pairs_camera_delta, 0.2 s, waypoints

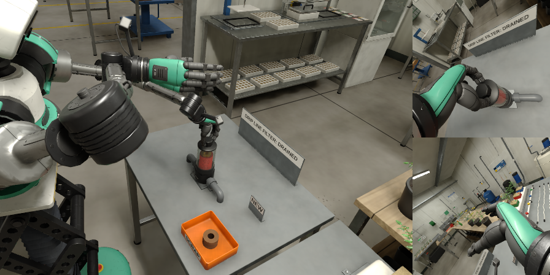R -9 -184 756, 75 -22 62, 65 38 -66, 96, tips 15 -12 123, 21 106 124, 4 106 125, -13 107 122, -28 104 102. L 9 10 1139, -7 80 59, -57 45 -68, 44, tips 16 -17 124, 23 -76 125, 6 -76 125, -10 -41 65, -21 -39 59. Base. Camera 910, 8 -79 -61

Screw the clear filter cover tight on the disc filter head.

R: position x=+0 y=+0 z=+0 | L: position x=-1 y=+1 z=-1 rotation rx=+1.6 ry=-16.7 rz=-11.9 grip=-7 thumb thumb_x=-1 thumb_y=-6 thumb_z=+0 index index_x=+0 index_y=+5 index_z=+0 middle middle_x=+0 middle_y=+5 middle_z=+0 ring ring_x=+0 ring_y=+1 ring_z=+0 little little_x=+0 little_y=+0 little_z=-1
